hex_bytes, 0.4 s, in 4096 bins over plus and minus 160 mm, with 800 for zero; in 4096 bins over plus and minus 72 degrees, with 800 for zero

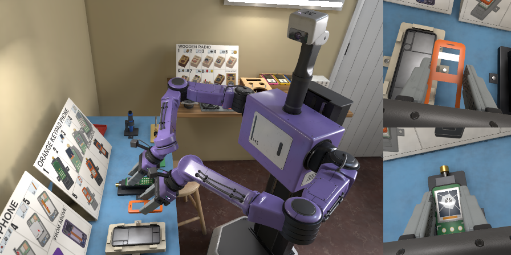R -178 787 798, -61 79 -7, -11 0 99, 37. L -106 741 634, -68 73 -7, -10 -1 99, 47. Base. Camera 848, 4 56 83, 100 -7 0

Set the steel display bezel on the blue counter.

86480E78C800800800A24800800800800800800988800800800
